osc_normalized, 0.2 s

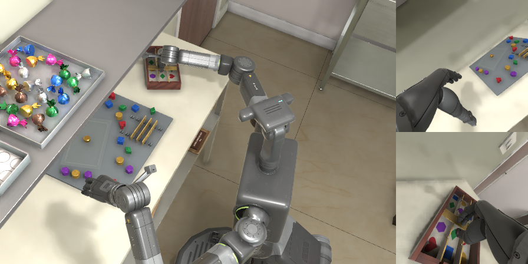R 553 -573 55, 3 -7 -100, 34 -94 8, 13, tips 15 33 124, 24 61 125, 6 61 125, -10 40 66, -22 39 60. L 495 238 267, 6 -17 -98, -94 33 -11, 96, tips 15 12 123, 21 -106 124, 4 -106 125, -13 -107 122, -28 -104 102. Base. Camera 217 907 1495, 5 -63 -77, -96 -24 13

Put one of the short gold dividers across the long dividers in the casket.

[-0.005, 0.003, -0.050, 0.000, 0.000, 0.000, 0.73, 0.000, 0.000, 0.000, 0.000, 0.000, 0.000, 0.000, 0.000, 0.000, 0.000, 0.000, 0.000, 0.000, 0.000, 0.000, -0.001, 0.002, 0.000, 0.000, 0.000, 0.000, -1.00, 0.000, 0.000, 0.000, 0.000, 0.000, 0.000, 0.000, 0.000, 0.000, 0.000, 0.000, 0.000, 0.000, 0.000, 0.000, 0.000, 0.000, 0.000]
